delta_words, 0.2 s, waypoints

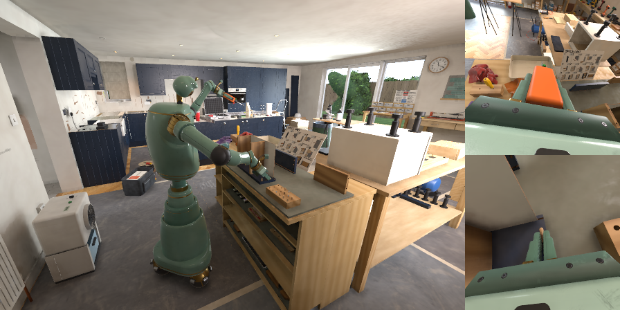R 220 535 1122, 62 74 26, 39 0 -92, 6. L -23 73 1823, 86 49 16, 17 2 -98, 42. Base. Camera 1431, 0 32 95, 100 1 0

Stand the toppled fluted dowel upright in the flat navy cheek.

R up 4 tipaway 0 close 6 L up 1 tipaway 0 close 10 B500500500
